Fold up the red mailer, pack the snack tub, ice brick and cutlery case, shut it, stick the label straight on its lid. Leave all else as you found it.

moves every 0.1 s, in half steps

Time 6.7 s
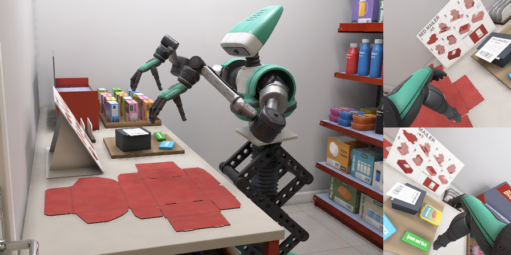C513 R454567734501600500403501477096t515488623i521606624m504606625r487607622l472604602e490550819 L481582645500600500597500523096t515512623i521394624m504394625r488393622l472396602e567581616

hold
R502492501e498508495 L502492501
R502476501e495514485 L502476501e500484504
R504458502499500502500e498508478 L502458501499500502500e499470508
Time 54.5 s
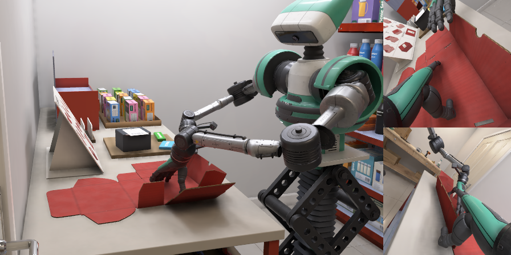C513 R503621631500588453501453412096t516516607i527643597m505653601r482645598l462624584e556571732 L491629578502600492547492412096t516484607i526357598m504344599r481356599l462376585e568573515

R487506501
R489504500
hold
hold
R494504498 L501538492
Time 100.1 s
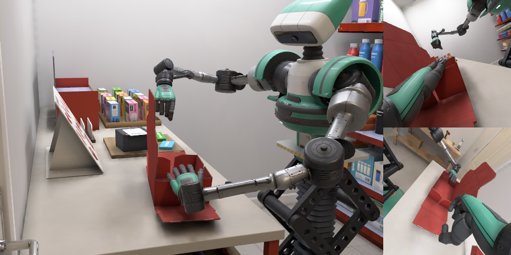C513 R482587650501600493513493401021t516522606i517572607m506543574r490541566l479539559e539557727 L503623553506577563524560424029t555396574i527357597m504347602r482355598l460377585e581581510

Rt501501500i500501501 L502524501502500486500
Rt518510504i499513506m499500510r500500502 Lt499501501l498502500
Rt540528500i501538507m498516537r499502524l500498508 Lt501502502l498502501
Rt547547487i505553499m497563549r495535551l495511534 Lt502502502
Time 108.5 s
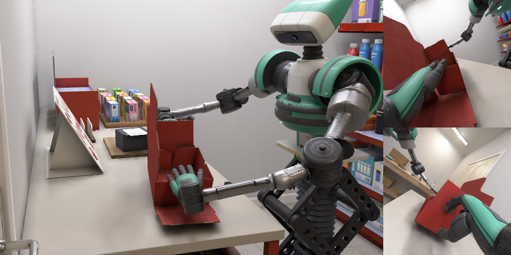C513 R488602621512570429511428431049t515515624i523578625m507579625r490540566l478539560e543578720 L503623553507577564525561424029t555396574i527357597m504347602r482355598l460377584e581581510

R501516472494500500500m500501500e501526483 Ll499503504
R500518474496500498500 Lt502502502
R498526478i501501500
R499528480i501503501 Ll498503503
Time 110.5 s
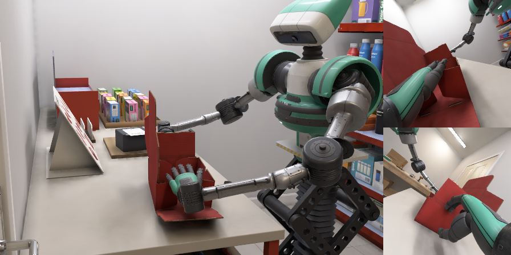C513 R489613614512567427511426434052t515515624i524583625m506582626r490540566l478539560e542587713 L503622553506577564525561424029t555396574i527357597m504347602r482355598l460378587e581581510

R502506473533500505500m500500501 Ll500501499
R507496451559500509500i500500501m500498500 Lt501500501l500501498
R506498453556502510500i500499501m500497499e451442497 Ll499500498
R500504474i500494501m500497499 Lt498500501l499499496
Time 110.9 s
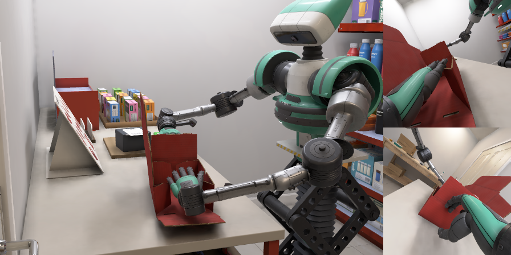C513 R490611608509585448514447416055t515515624i524590626m506580626r490540566l478539560e535579713 L504625553509577563527560424030t556396574i527357597m504347602r482355598l460379586e581582511

R500508496512502503500i499489500 Lt499500501l499498498
Ri499487500 Lt499500501l500499500
Ri499489499
Ri500498500 Lt501500500l501501501
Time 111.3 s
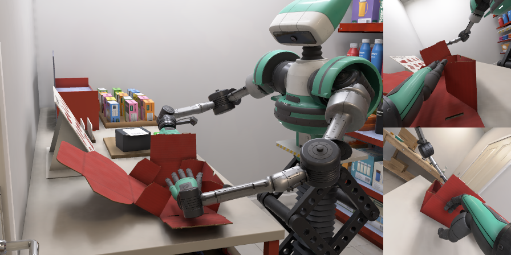C513 R490612608508587452514451414048t515515624i524577626m506578625r490540566l478539560e535577713 L504626554511576564527559424030t555396575i527357597m504347602r482355598l460377584e580582511

Ri500501500 Lt499500499
Lt499499499l500500501
R503500503 Lt495498500l500500501
Lt494498500
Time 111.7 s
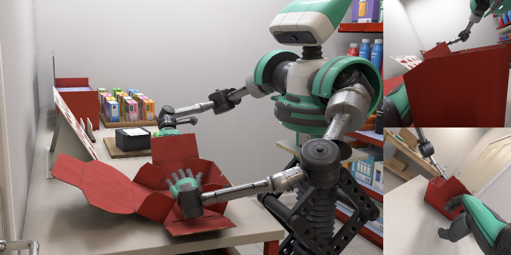C513 R490612608508588453514452413048t515515624i524578626m506578625r490540566l478539560e535577713 L504626553511576564527559424029t554396574i527357597m504347602r482355598l460377585e580582511

Lt499500500
hold
Lt504501500l500500499
hold
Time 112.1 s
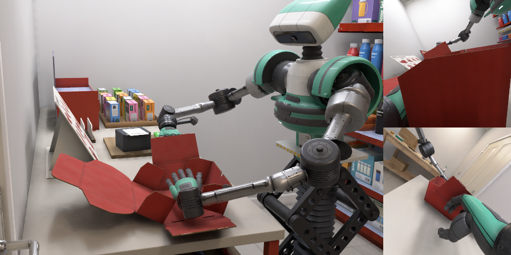C513 R490612608508588453514452413048t515515624i524578626m506578625r490540566l478539560e535577714 L504626554511576564527559424029t554396574i527357597m504347602r482355598l460378586e580582511

R499496508 L499504497495500502500
R494488541 L497512490484502508500t501500500
R489472569503500499500 L496520483470504516500l500500501
R488442582508502501500 L495526481459504520500t499500500
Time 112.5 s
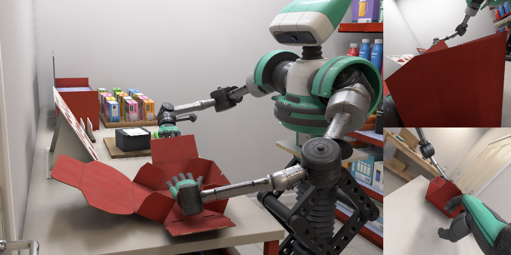C513 R489610616508588453514452413048t515515624i524578626m506578625r490540566l478539560e537574718 L503628551507583555523552418030t556396574i527357597m504347602r482355598l460377585e581581510

R487410573516504502500 L495528481457504521500l500500501
R481386546527506507500 L495528485464504520500
R471386514539506511500 L498524488472502515500t501500500
R449408481546508519500e432462449 L499520493482500508500l500500499
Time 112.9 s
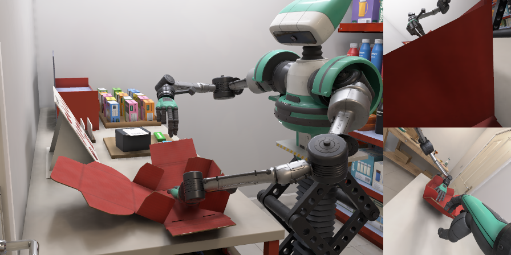C513 R484589627502595469512469406048t515515624i524578626m506578625r490540566l478539560e535563722 L502634548497595531516531406029t555396574i527357597m504347602r482355598l460377586e583578507

R434434460549510522500 L500518496490500503500
R436452456544508520500 L498518499496500500500
R452466465533506516500 L500516500498500499500t501500500
R477484482518502509500 L502512501
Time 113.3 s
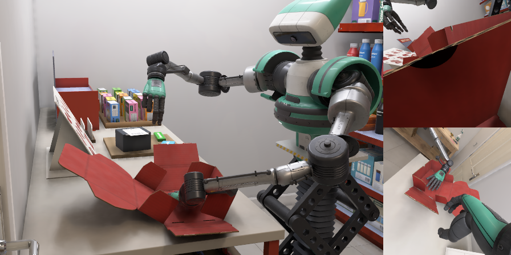C513 R472578620488599500509501400048t515515624i524578626m506578625r490540566l478539560e521557706 L501638547495596527515527405031t556396574i527356595m505344599r482354596l460377585e584578507

R493496495 Lt499500500
Lt497499500i499502502m500504504
Li499502503m500504505r500502502
Lt499499500m500505505r500502503
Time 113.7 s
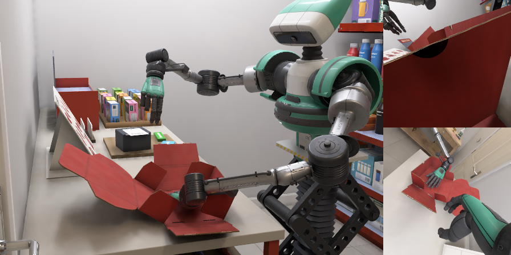C513 R471577620487599502509504400048t515515624i524578626m506578625r490540566l478539560e520556704 L501638547495596527515528405031t555396574i527355595m504344599r482354596l460377585e584579507

Li500503503m500504505r500502503
R499502497 Li500501501m500505506
Lt501500500i500502502r500501501
Li500503503m500506507
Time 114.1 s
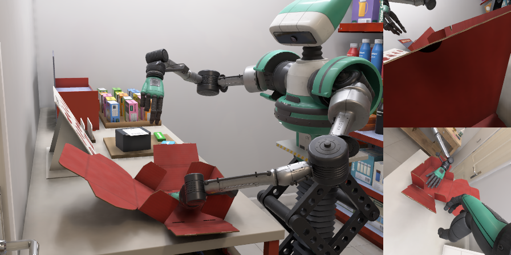C513 R471578620487599502509503400048t515515624i524578626m506578625r490540566l478539560e520556704 L501638547495596528515528405031t556396574i527356596m504345600r482354597l460377585e584579507

hold
Lt499500500i500503503r500502502
Li500503504m500506507
Rt500499500i500503500m500498499 Lm500507507r500502502
Rt500492501i498510501m499485492
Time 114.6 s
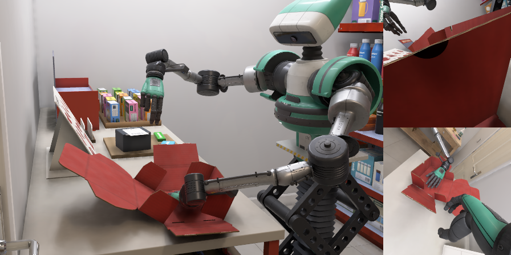C513 R471578620487599502509503400048t515515624i524579626m506578625r490540566l478539560e520556704 L501638547495596528515528405030t555396574i527357597m504346601r482355597l460377585e584579507

Rt500482501i495519501m499474477 Lm501507507
Rt500477499i494522498m500470463 Lr501502502
Rt500482498i494515497m501482461 Li500502502m501507508
Rt500490498
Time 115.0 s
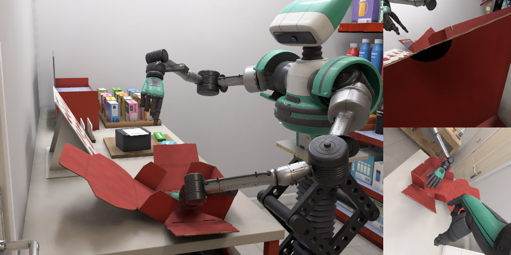C513 R471578620487599502509503400066t515492624i517601625m505544586r490540566l478539560e520556704 L501638547495596528515529405030t555396574i527357597m504346601r482356598l460377585e584579507

hold
Rm500500496 Lm500507508
Rt500501500i499499500m500500498
Rt500506501i499493501 L501510509493498497500e497492497
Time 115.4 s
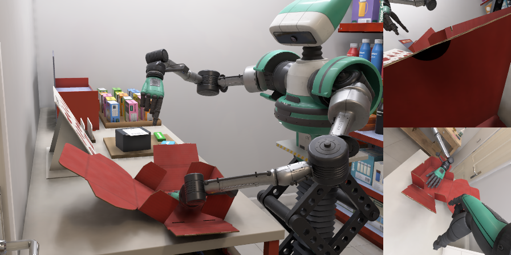C513 R471578620487599502509503400070t515488623i515603625m506544574r490540566l478539560e520556704 L501637547495596528515529405030t555396574i527357597m504346602r483356598l460377585e584579507

Rt500511501i500489501 L498512525489494495500m500506507
Rt500513500i500492499 L495512543487492495500m500507508
Rt500512495i500495498 L494510558486492497500r500501502
R495508496501498503500t500512489i500493490 L491508565486492497500i499502502m499509509
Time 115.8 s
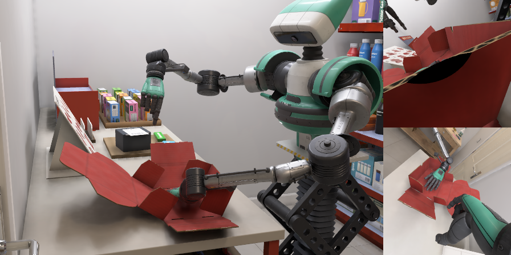C513 R471578619486599502509503400048t515504623i515590625m506544574r490540566l478539560e520556704 L500637554494597525520526405030t555396574i527357597m505345601r483355597l460377585e583578506

R491516485502496505500t501512484i501488483 L491506565485492494500m499510510
R488524476501492507500t501510487i501490484 L491504565483492493500m499509509r500502501
R486528471503490510500i501491492 L491504565481492494500m500508508r500502502
R488530467502488512500t500503498i501497498 L491502563479492493500r500501500e467484512
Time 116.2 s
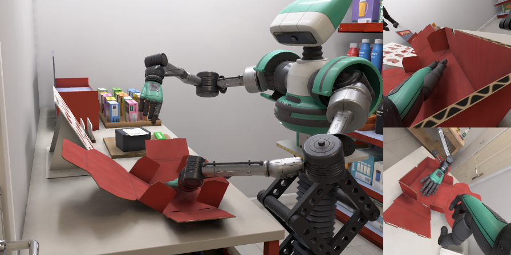C513 R469582615481598503514506401028t516517607i516576608m506544574r490540566l478539560e518558701 L498636567494598519526520406029t555396574i526358598m504346601r482356598l460377585e580578508

R486530466504488512500t500504500i500498500 L493500560480492492500e464480513
R486530471502490512500t500508499i501494498m500500499r500500499l501500499 L495502550480494492500m500509509
R487528473503492510500t500502500i500498500m501500500r501500500l501500500 L496502542480496492500
R488524476501492509500t500503499i500495499m500500499r500500499l500500499 L499502523480498492500r500501502
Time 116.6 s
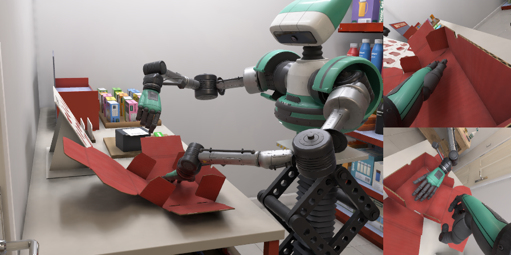C513 R466587609474597503520508402020t516523606i517571607m506544574r490540566l479539559e517560696 L496634576495599511531512406029t555396574i526358598m505346601r482356598l460377585e575575510

R489518478501492507500t500496500i500501501m500500501r500500501l500500501 L502502505480500492500i500500501r500499500
R492512488t500498500l500500501 L502504494481500492500m500509510r500499499
R498506495501498503500t500499501l501500500 L502508494i501499500r500499499
Li500502502
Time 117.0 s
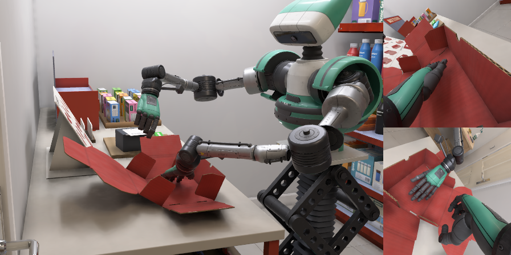C513 R465591606470595503524511404022t516521606i517571608m506544575r490540566l479539560e516561693 L496632577497600504532504405030t555396574i527357598m505345600r482355598l460377585e573573511

Li500503503
Li500499498m499511511
hold
R498500499 L503514497i500498496
R497500501 Li500498496
Li501498496m499511511
Li501498496
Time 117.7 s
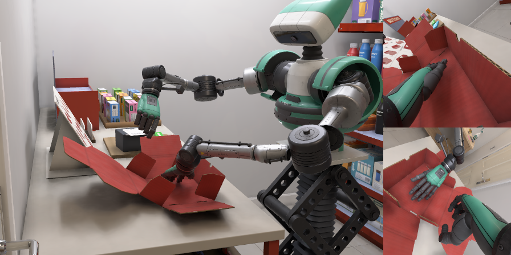C513 R465591606470595503524511404021t516522607i517571608m506544575r490540566l479539560e516561693 L496632577497600504531504405029t555396574i526358599m504346601r482355597l460377585e573573511

R498500499 Li501498495
hold
R497504501 Li500499497m499512512
R492516503 Li500500501
